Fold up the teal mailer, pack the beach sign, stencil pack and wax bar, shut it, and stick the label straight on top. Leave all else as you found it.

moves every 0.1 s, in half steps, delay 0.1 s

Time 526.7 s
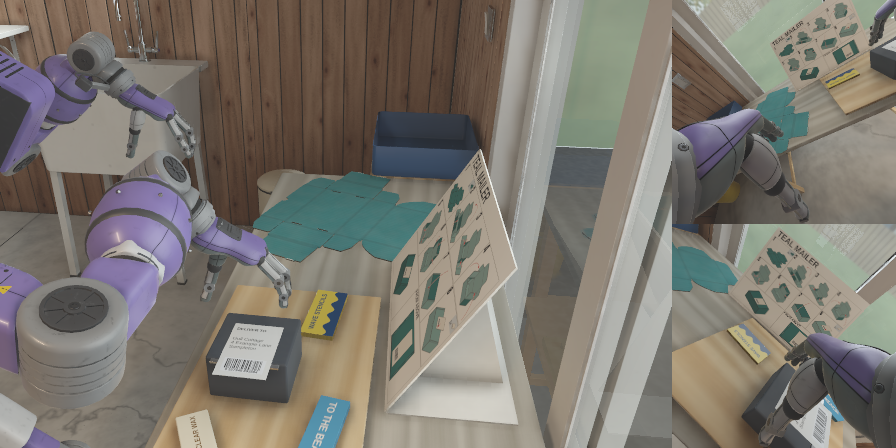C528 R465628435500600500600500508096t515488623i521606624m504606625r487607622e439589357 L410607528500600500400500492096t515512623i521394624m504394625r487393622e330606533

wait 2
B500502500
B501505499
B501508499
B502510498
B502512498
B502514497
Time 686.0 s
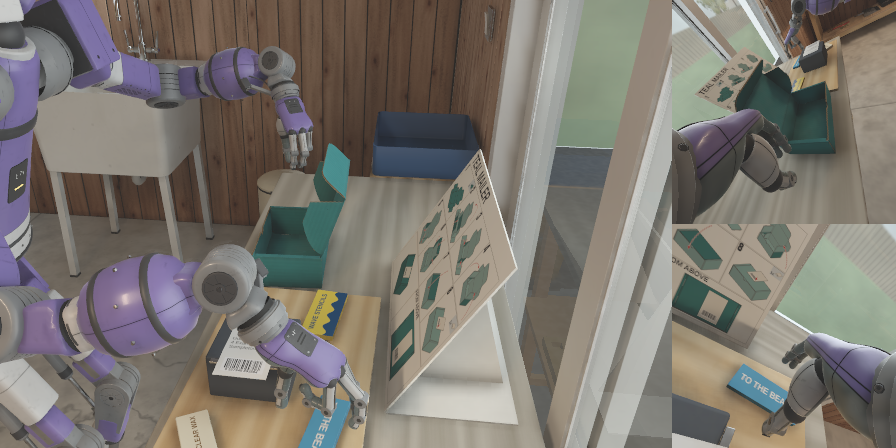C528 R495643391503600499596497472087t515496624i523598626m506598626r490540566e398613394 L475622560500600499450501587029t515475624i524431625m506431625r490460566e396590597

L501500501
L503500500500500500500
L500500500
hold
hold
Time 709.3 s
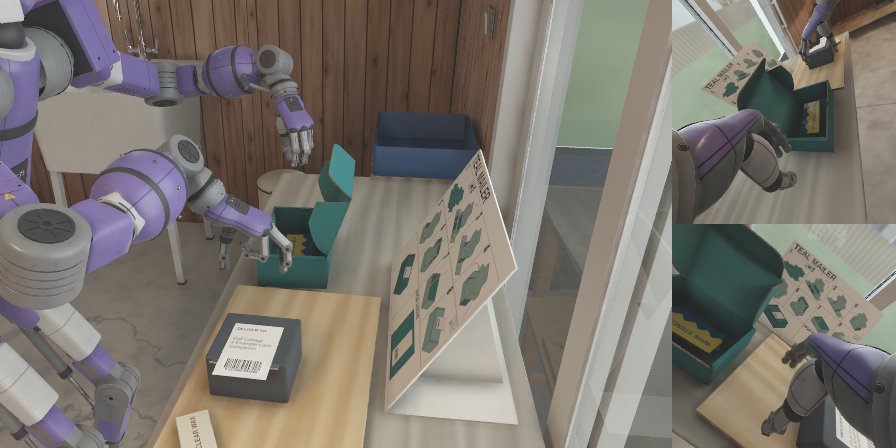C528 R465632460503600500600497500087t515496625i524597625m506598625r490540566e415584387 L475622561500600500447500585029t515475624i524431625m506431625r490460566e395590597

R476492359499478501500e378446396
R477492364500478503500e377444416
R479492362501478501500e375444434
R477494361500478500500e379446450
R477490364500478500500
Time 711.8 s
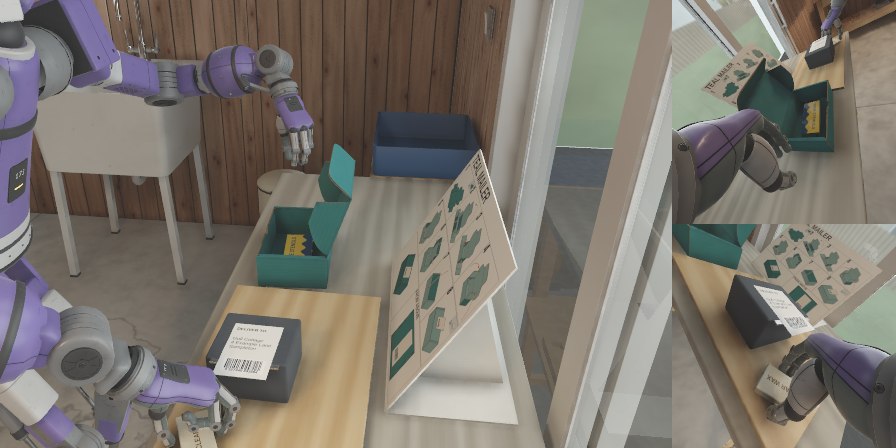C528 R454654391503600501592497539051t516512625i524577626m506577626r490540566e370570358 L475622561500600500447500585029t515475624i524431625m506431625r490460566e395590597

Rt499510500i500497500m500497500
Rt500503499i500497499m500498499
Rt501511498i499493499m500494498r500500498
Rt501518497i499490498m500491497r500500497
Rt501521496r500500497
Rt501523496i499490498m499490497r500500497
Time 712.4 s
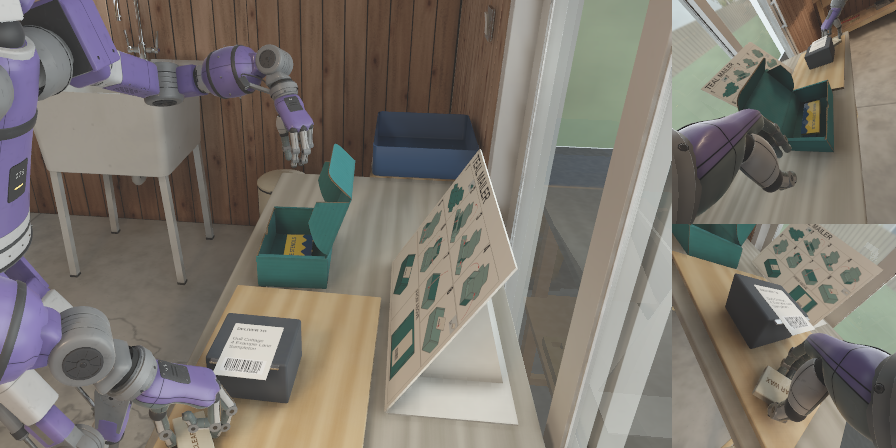C528 R453654391503600501592497539041t515514624i524570625m506570625r490540564e370570358 L475622561500600500447500585029t515475624i524431625m506431625r490460566e395590597

Ri499489498r500500497
Rr500500497
Rr500501497
hold
Rr500501497
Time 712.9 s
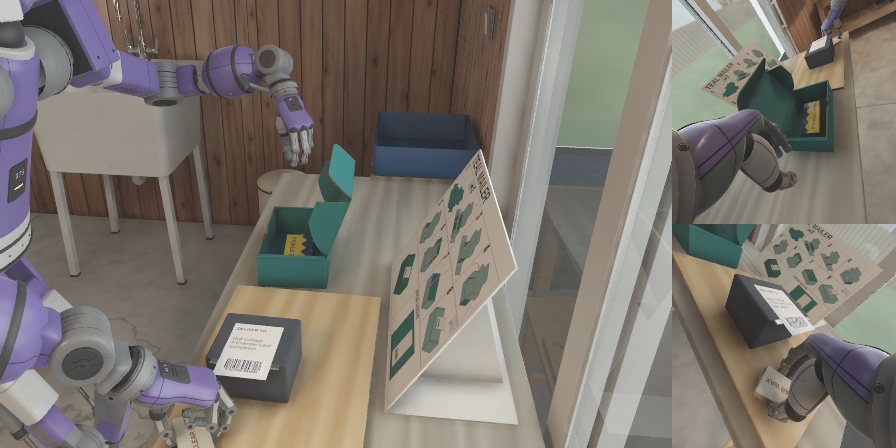C528 R454654391503600501592497539040t515515624i524569626m506570625r490541559e370570358 L475622561500600500447500585029t515475624i524431625m506431625r490460566e395590597

R500502500
R500496500
R500486500r500501499
R500468500
R500454500
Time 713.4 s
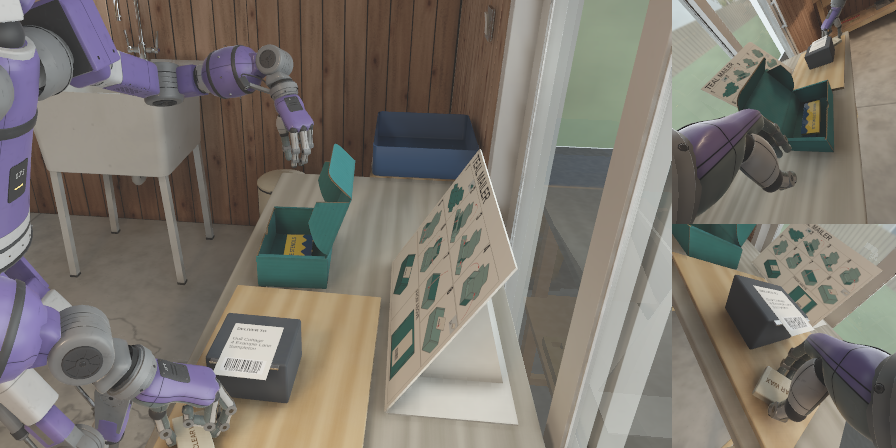C528 R454653391503600501592497539040t515515624i524569626m506570625r490542556e370569358 L475622561500600500447500585029t515475624i524431625m506431625r490460566e395590597

R500450500
R500460500
R500476500
hold
hold
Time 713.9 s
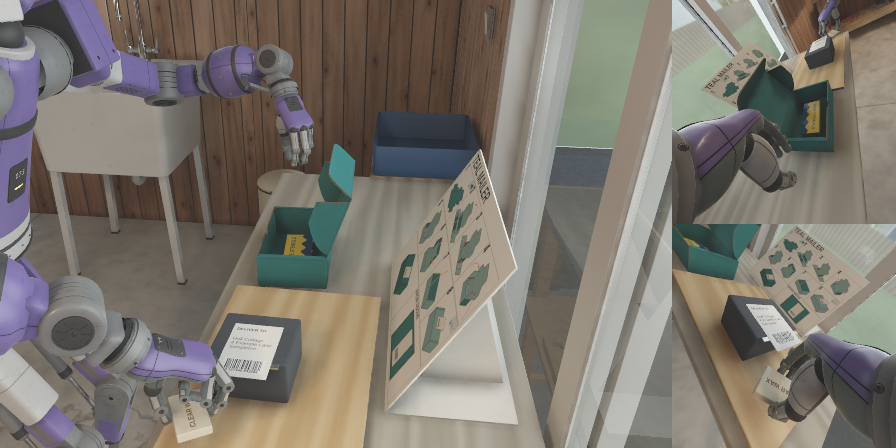C528 R453643391503600501592496539040t515515624i524569626m506570625r490543556e366566357 L475622561500600500447500585029t515475624i524431625m506431625r490460566e395590597

R500500500
R500496500
R500472500
R501446504500502500500
R505430528500506500500
R510430557500510500500
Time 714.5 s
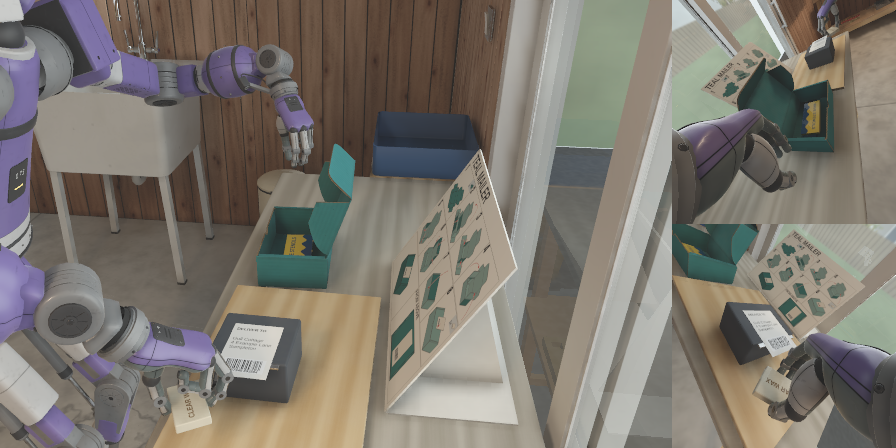C528 R454638391503600501592497538040t515515624i524569626m506570625r490543556e365564357 L475622561500600500447500585029t515475624i524431625m506431625r490460566e395590597

R517454592499514501500
R520482614499518501500e568520510
R524500626500520500500e590530519
R526500628501520499500e604534530
R522500629501522499500
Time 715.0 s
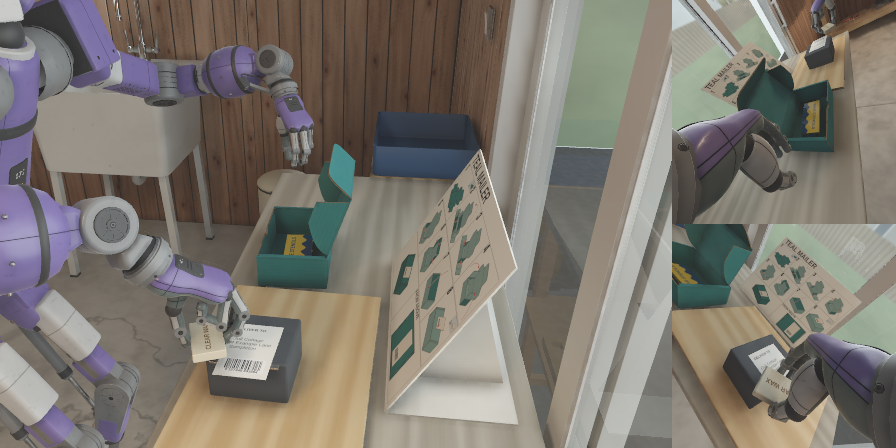C528 R458628414503600500596497526040t515515624i524569626m506570625r490543556e376567359 L475622561500600500447500585029t515475624i524431625m506431625r490460566e395590597

R522498626500522500500
R523498628500520500500
R523500625500520500500e614538587
R522502626500520500500e608534601
R523500628500520500500e602530615
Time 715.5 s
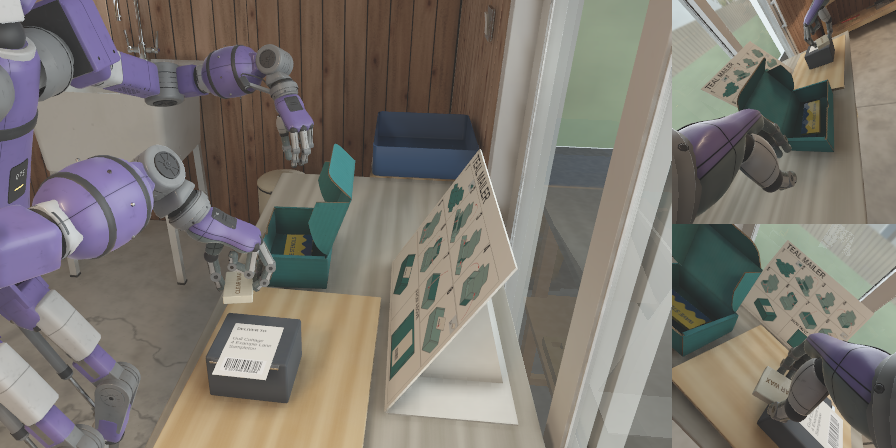C528 R464628446503600500600497508040t515515624i524569626m506570625r490543556e406578375 L475622561500600500447500585029t515475624i524431625m506431625r490460566e395590597

R520504625500516500500e585530620
R517508625500512500500t503523496i498489497m500491498r500501500e571526623
R512516625500508500500e554522623
R509522627e543520622
R510524623e530518618
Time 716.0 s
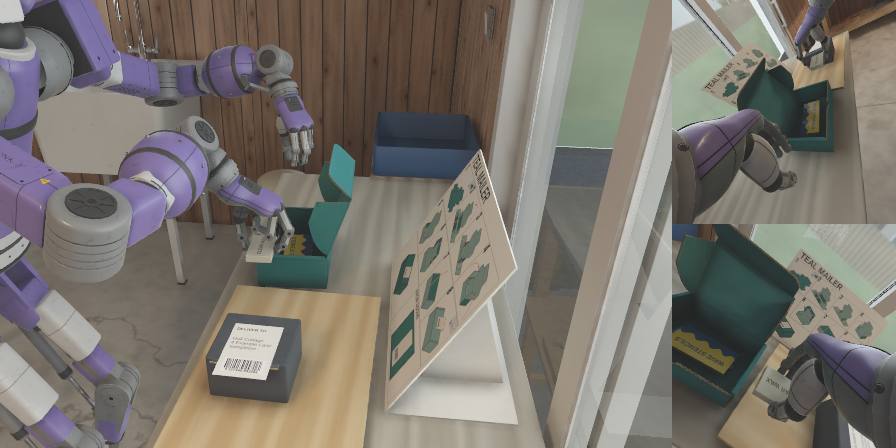C528 R468630479502600499600498494040t516515625i523570626m506570626r490543556e427585406 L475622561500600500447500585029t515475624i524431625m506431625r490460566e395590597

R516524623e522514621
R535518617t501522496e513504618
R552522609e505500615
R552554575e491512586
R543584545e483526560
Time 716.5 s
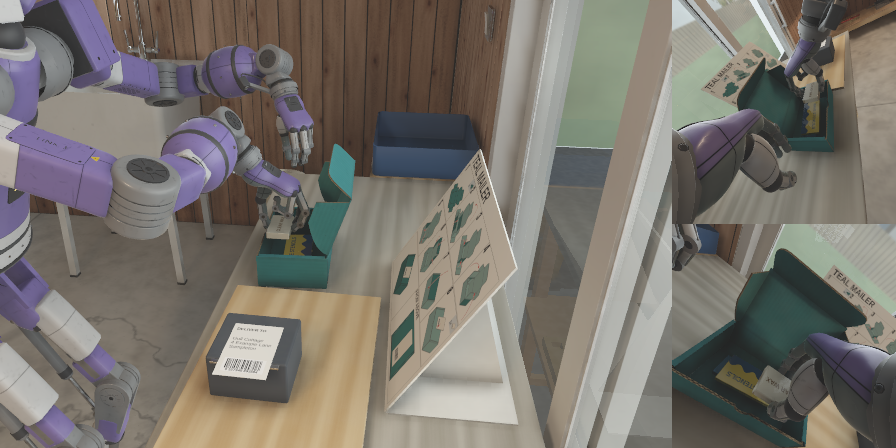C528 R475636509502600499600498494040t516515625i523570626m506570626r490543556e432587437 L475622561500600500447500585029t515475624i524431625m506431625r490460566e395590597

R525578515
R510550502
R503524497
R500516497
hold
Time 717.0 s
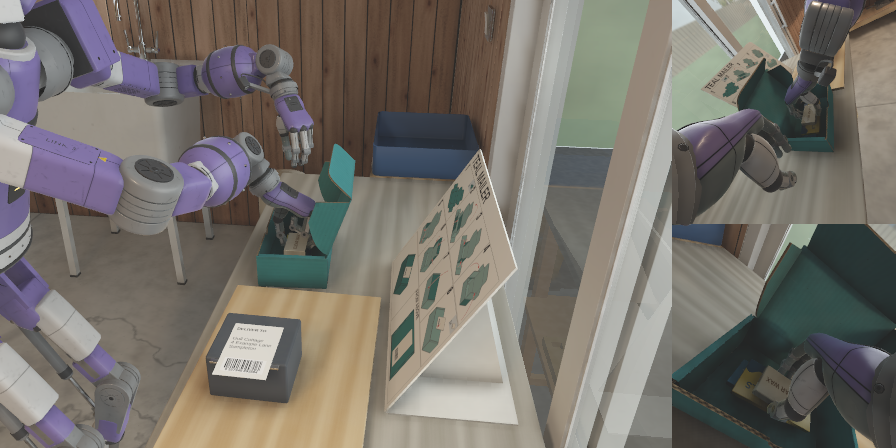C528 R481650515502600499600498494040t516515625i523570626m506570626r490543556e429592446 L475622561500600500447500585029t515475624i524431625m506431625r490460566e395590597

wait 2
Rt500511499i500494499m500495499
Rt499500500i500499500m500499500
Rt500499500i500501500m500501500
Rt500499500i500502500m500502500
R500502500t500499500i500502500m500502500
Rt500498500i500503500m500503500
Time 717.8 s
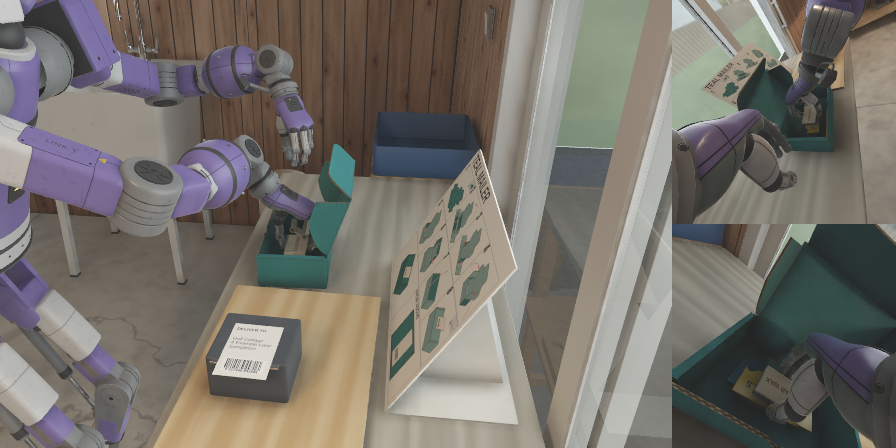C528 R481651515503600499600497494044t516513625i523571626m506571626r490543556e429593446 L475622561500600500447500585029t515475624i524431625m506431625r490460566e395590597

Rt500495500i500509500m500511500r500498504
Rt500497500m500512500r500497506
Rt499501500m500509499r500497507
Rt499504500m500501500r500499505
Rm500498500r500500504
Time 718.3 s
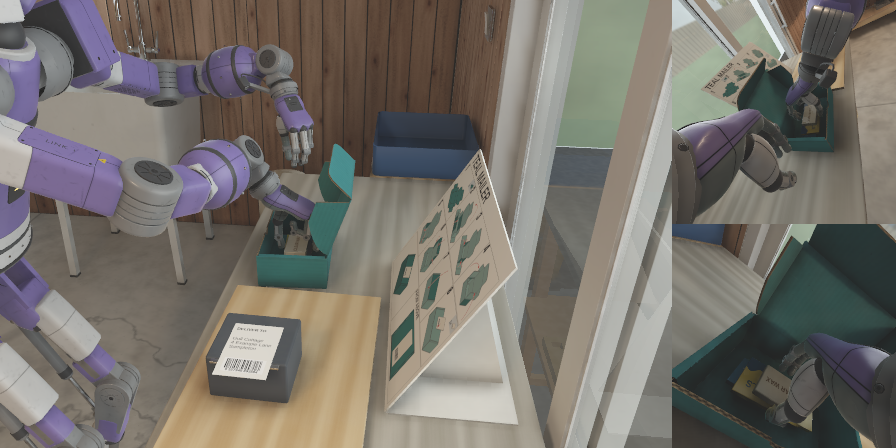C528 R481651515503600499600497494058t515509625i523580626m506583626r490540562e429593446 L475622561500600500447500585029t515475624i524431625m506431625r490460566e395590597

Rm500497500
R500496500
R500490500
R500476500
R500458500
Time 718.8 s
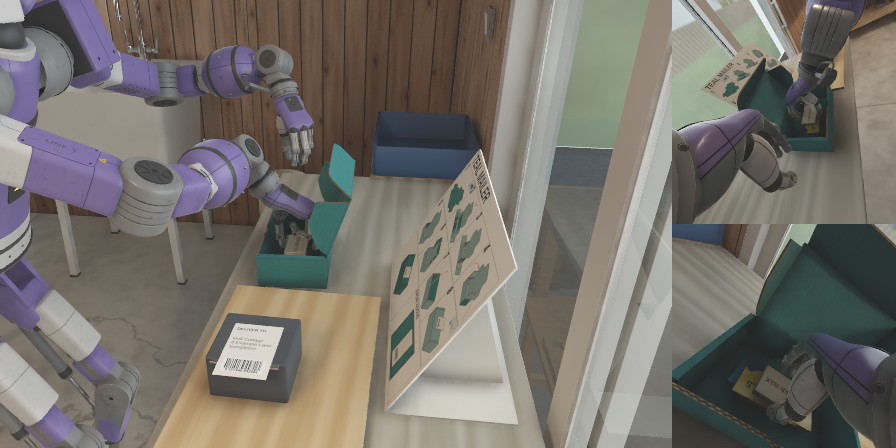C528 R481650515503600499600497494053t515512625i523581626m506581625r490540566e429593445 L475622561500600500447500585029t515475624i524431625m506431625r490460566e395590597

R500444500
R500440500e514470492
R497444500e513470493
R494456500
R480470494 L507488490501494504500
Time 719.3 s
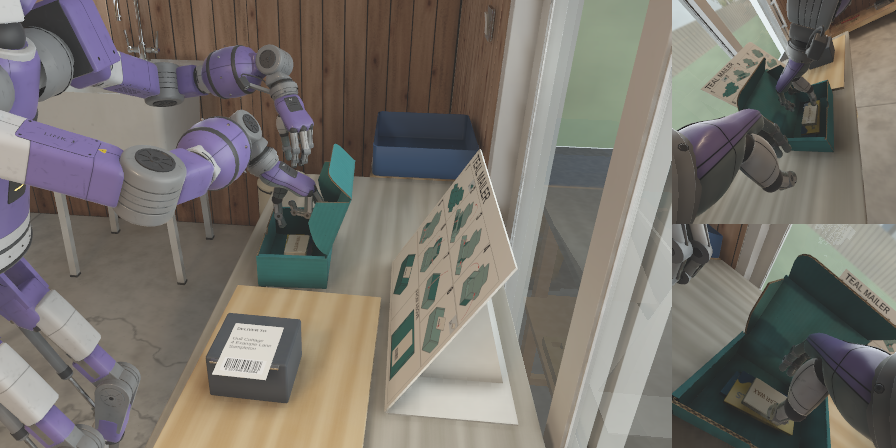C528 R481637515503600500600497494053t515513625i523581626m506581625r490540566e432587444 L475622561500600500447500585029t515475624i524431625m506431625r490460566e395590597

R457480481 L522468474505484509500
R443486449 L541440450508472514500
R448494408500500500500e496508401 L554416429511462520500
R461500376e488504375 L567406416514454523500
R476504359e477498361 L575404411515448524500
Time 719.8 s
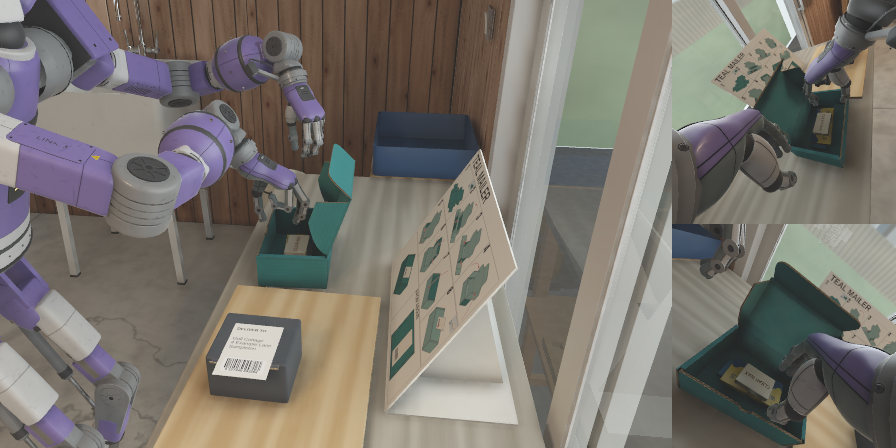C528 R471632505504600500600496494053t515513625i523581626m506581625r490540566e432587432 L482611552490599504434490574029t515475624i524431625m506431625r490460566e408588592

R486504355499498501500e465494359 L581420411518442527500
R493502360496492499500e453484365 L588452415518438530500
R492498380490480496500e453478382 L588478421518438530500
R492494422483466491500e465472417 L575496428516446526500
R488492453478454488500e473472440 L565506432515454522500
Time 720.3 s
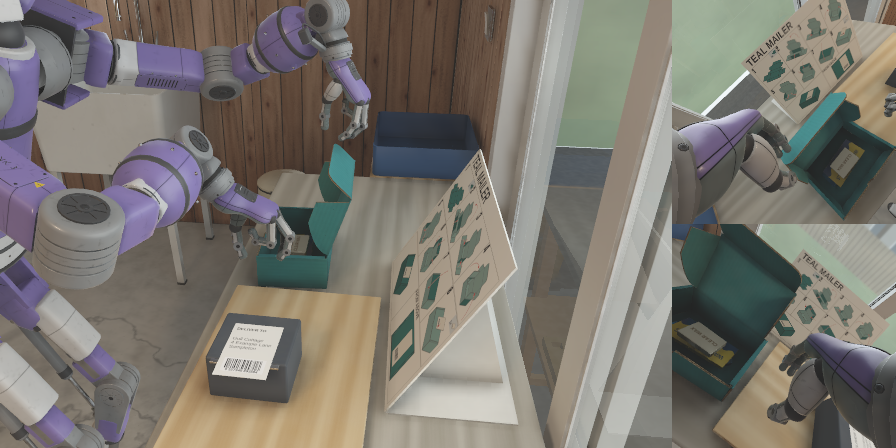C528 R467632471506600497600494501053t515513625i523581626m506581625r490540566e423584398 L501595531462592506413462531029t515475624i524431625m506431625r490460566e439574563

R487486463473446484500e471466444 L545516434511466514500
R481486457471438481500e462462437 L524534435507482507500
R480484453469432480500e450458431 L507536452
R480486450468428478500e441454427 L502522476
R480486450468430478500
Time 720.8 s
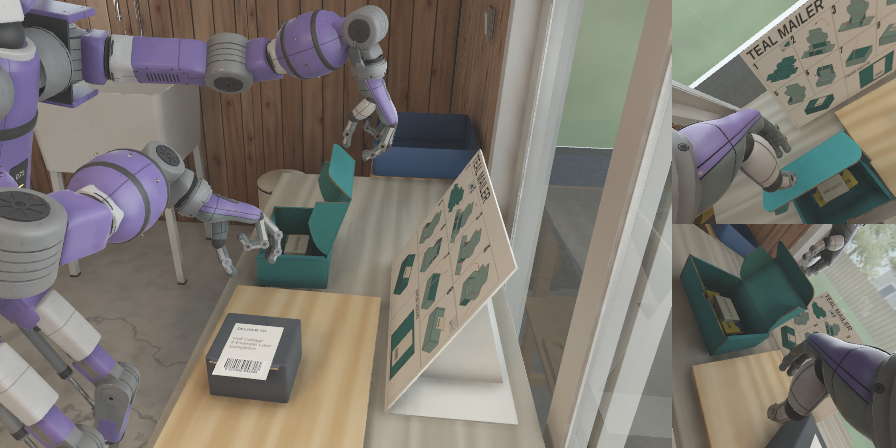C528 R464629458526595482585486551053t515513625i523581626m506581625r490540566e414576381 L511599515450586503414449505029t515475624i524431625m506431625r490460566e447565540

R481486449466430480500 L500502500
R481486449466430480500
R481486446468430478500
R481486446468430478500e431442460
R483486444466430480500e441432471
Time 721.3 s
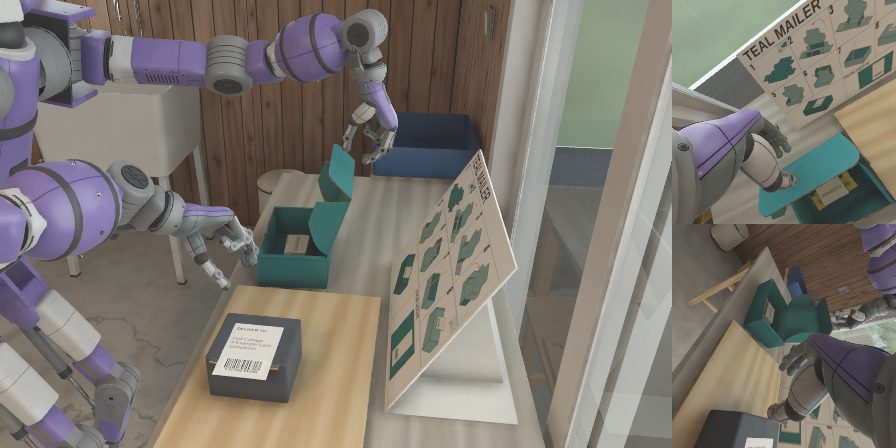C528 R460625445556581482536496593053t515513625i523581626m506581625r490540566e396564366 L511600514450587503413450505029t515475624i524431625m506431625r490460566e447566540

R485490447456438484500e458446482
R485500450444452485500e478472491
R485508456432462485500e496494499
R482516456425468486500e510506504
R485510456424470484500e518496507
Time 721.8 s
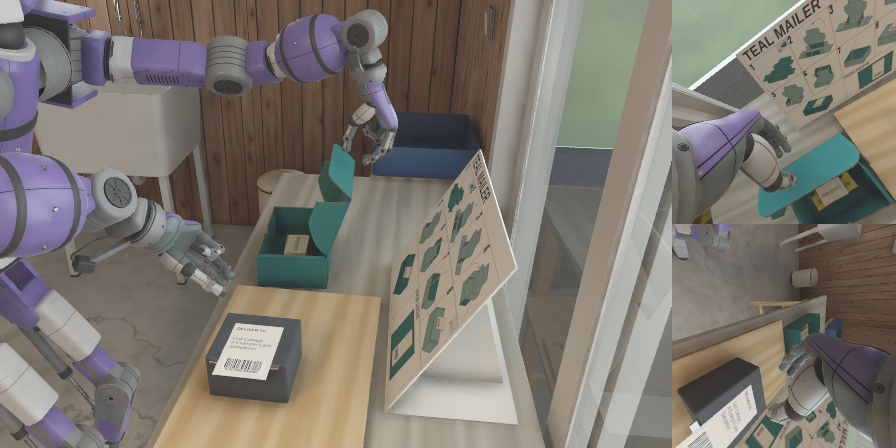C528 R456623432576564484490535593053t515513625i523581626m506581625r490540566e386555361 L510600514450586503414450505029t515475624i524431625m506431625r490460566e447566540

R485514456425474483500e522508509
R487514454425474483500e522516509
R485514453424472484500e517526506
R485514453425472483500e514534509
R485514453424472482500e507544504
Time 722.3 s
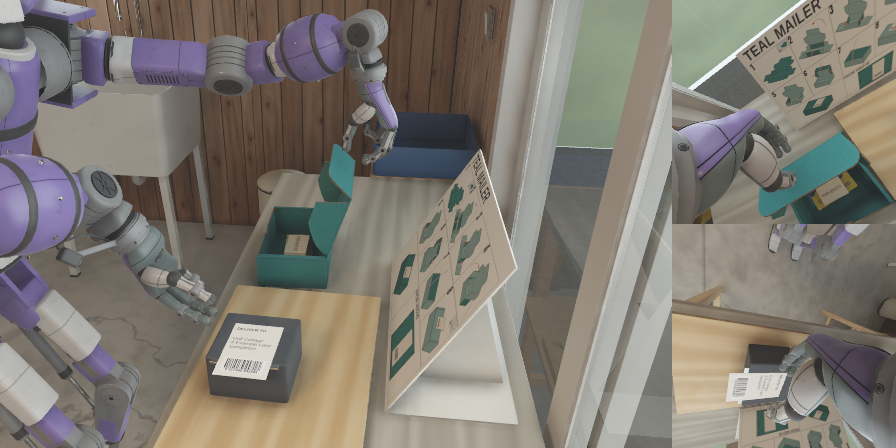C528 R453625420589536473480586547053t515513625i523581626m506581625r490540566e390557363 L511600514450587503413450505029t515475624i524431625m506431625r490460566e447566540

R485514453424474482500e499552501
R485514450424474482500e486554500
R487512454432476485500e477546497
R489510463446480488500e475536497
R492506477466488491500
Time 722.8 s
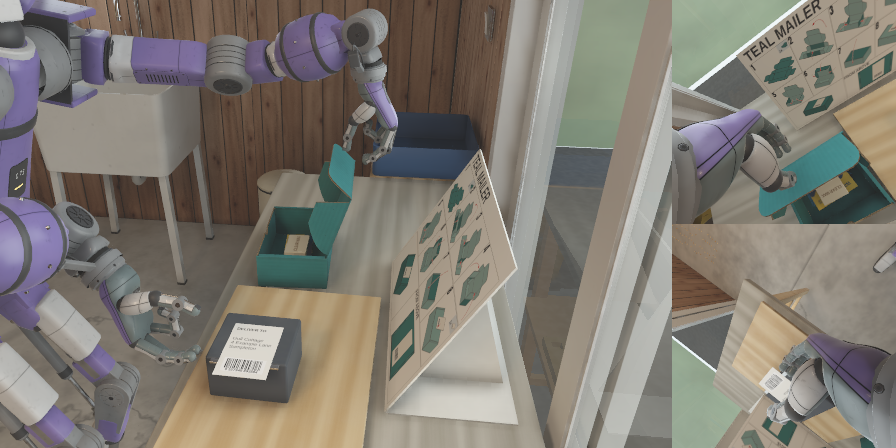C528 R450628409598506482490598482053t515513625i523581626m506581625r490540566e387569363 L511600514450587503413450505029t515475624i524431625m506431625r490460566e447565540

R496502490485496495500
hold
R500502500500500500500
hold
hold
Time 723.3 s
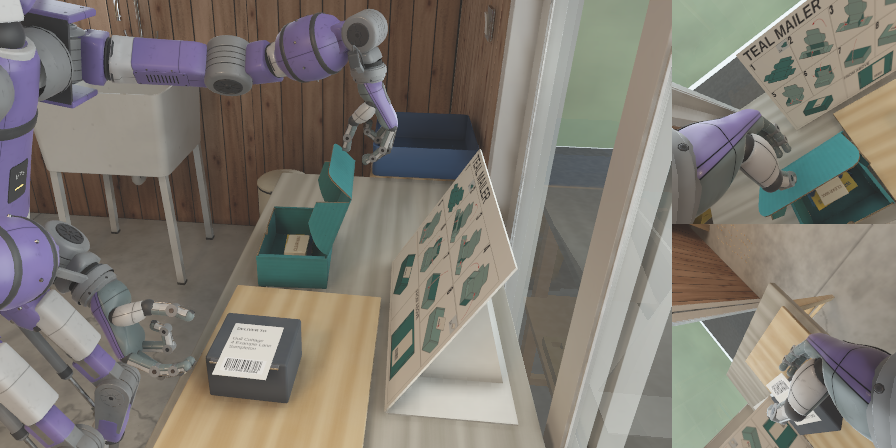C528 R449628406599500487496594466053t515513625i523581626m506581625r490540566e385572362 L511600514450587503413450505029t515475624i524431625m506431625r490460566e447566540

Rt500499500i500502500m500499499
Rt500494501i498508501m499486494
Rt500485500i495517500m499474480
Rt500479499i494520498m500469462
Rt500482498i494515497m501479462
Rm501491474
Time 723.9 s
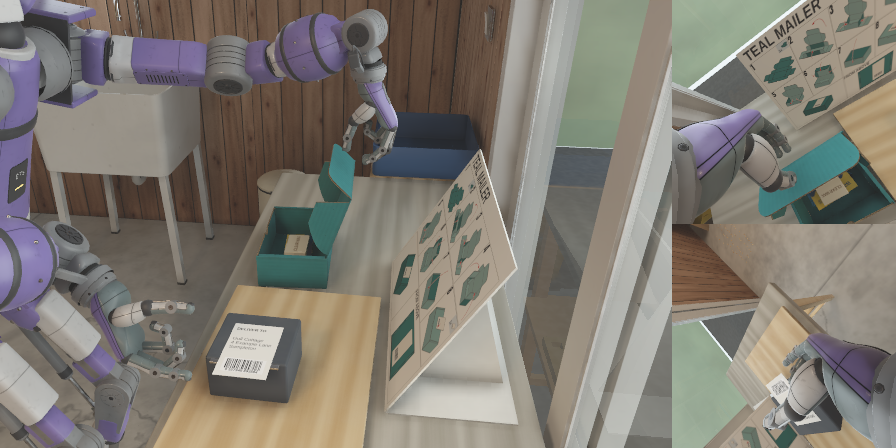C528 R449628406599500487496594466063t515498625i519598626m505552602r490540566e385572362 L511600514450587503413450505029t515475624i524431625m506431625r490460566e447566540

hold
Rm500500495
hold
hold
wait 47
Rt501506502i500494502 L494514500500500497500
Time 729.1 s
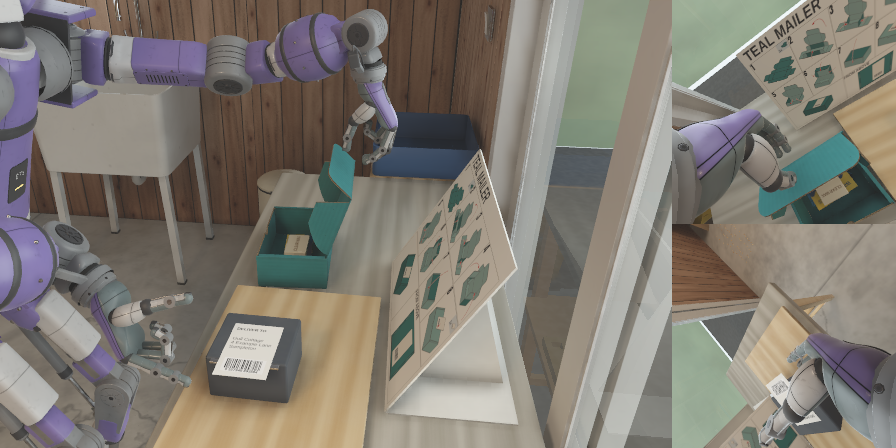C528 R449628406599500487496594467072t515488623i515606624m506544575r490540566e385572362 L511600514450587503413450505029t515475624i524431625m506431625r490460566e447566540

Rt500512502i500488502 L486528500500500494500
Rt500515501i500485501 L482538501500500497500
Rt500511500i500489500 L479540501500500503500
Rt500508499i500491499 L469538502
Rt500510500i500489500 L458532502t500501500
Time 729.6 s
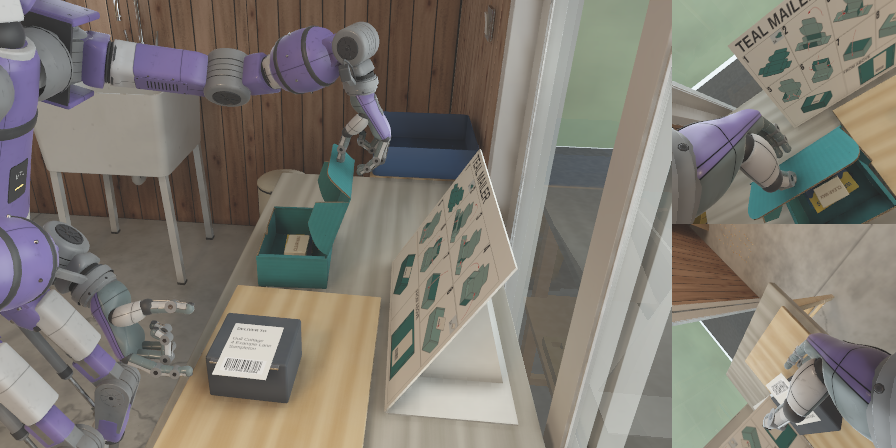C528 R449628406599500487496594466048t515503625i515589626m506544575r490540566e385572362 L507606514452588503413452505029t515475624i524431625m506431625r490460566e445573545

Rt500512500i500488500 L452530505500498494500
Rt500511500i500488500 L450532503500498489500t501500500
Rt500509500i500488500 L452534505499500482500
Rt500509500i500489500 L455534505498502474500t501498500
Rt500509500i500495500 L453530503491506462500t501497500
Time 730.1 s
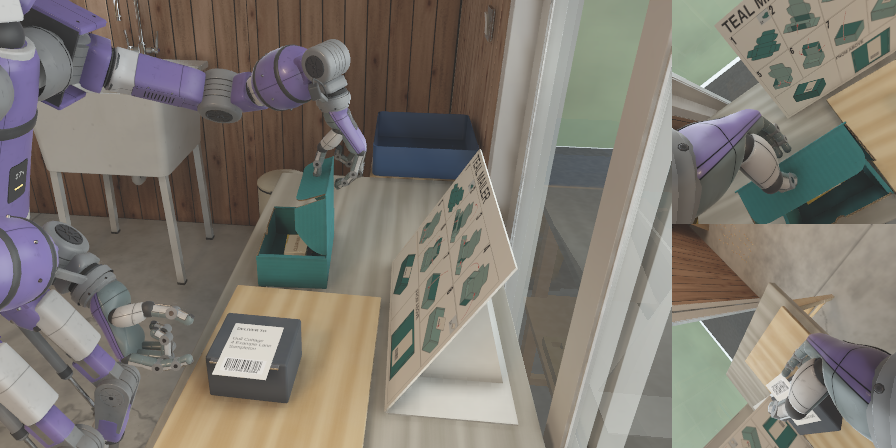C528 R449628406599500487496594467024t515519625i515572626m506544574r490540566e385572362 L496614515458591503409458505032t515478625i524431625m506431625r490460566e438586556

Rt500501499i500497499 L446526502485510450500t500495499
Rt501507498i501490498m500500498r500500499 L442522503481514446500t500496499
Rt500504500i500499500m500499500r500500501 L442526503478518443500t500493499i500503500m500502500r500500499
Rt500506499i500496499m500500499r500500499 L446530505476520443500t500492499i500505499m500503499r500500497e375526595
Rt499498501i499504501m500500501r500500501 L453530503476518449500t500493499
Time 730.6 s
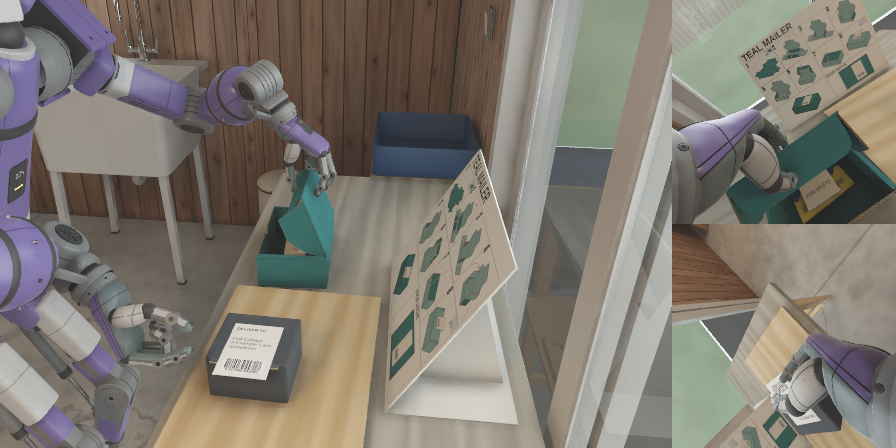C528 R449628406599500488496594467009t515529624i516561624m506544573r490540565e385572362 L484620515499600493401500516031t515476624i524430625m506431625r490460565e416600577

Rt500501500i500499500 L467522501485514467500i499505499r500500497
Rt501507498i501493498m500500498r500500498 L486510497t499495499i499504499r500499498
R501500499t500500501i499502500m500500501r501500500 Lr500499498
Rt500498501i499505501m500500501r500500501 Li500505499r500499498
Lr500499497
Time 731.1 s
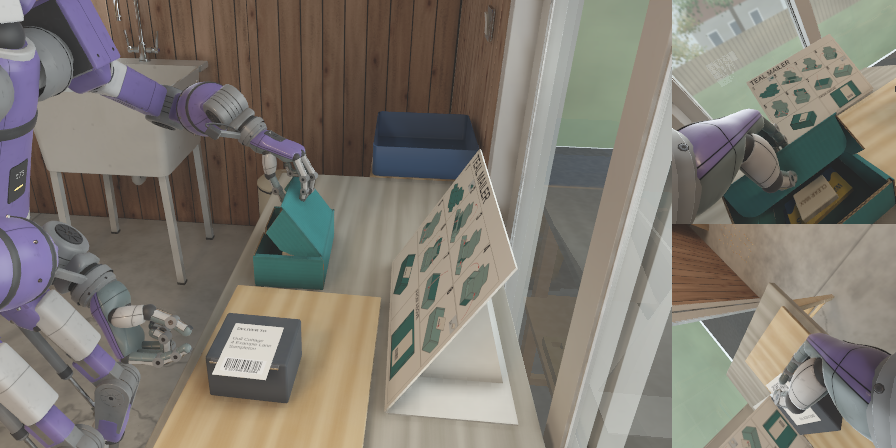C528 R449628406599500487496594467003t516533623i516559624m506544573r490540565e385572362 L479624515522596481406526524028t515475624i523431625m506432624r490459561e400601588

L497504500497502497500t500496499i500504499
L484518501490508481500t500497499i500503499m500501500
L470530501485514464500
L463540502482512456500i500504499
L466542502484506454500t500495500
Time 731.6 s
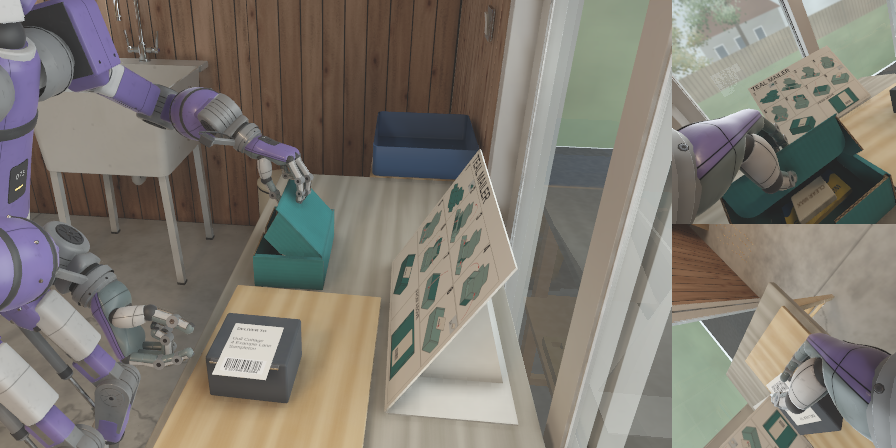C528 R449628406599500487496594467009t515529624i515564625m506544575r490540566e385572362 L476626515532591475411538526028t515475624i524431625m506432624r490458558e391602592

L472548502488502459500m500502500r500500501
L477548502491500467500
L479532501495498489500
L477514500501498510500t500495499i499503500
L479500498508504528500t500496499m500502499
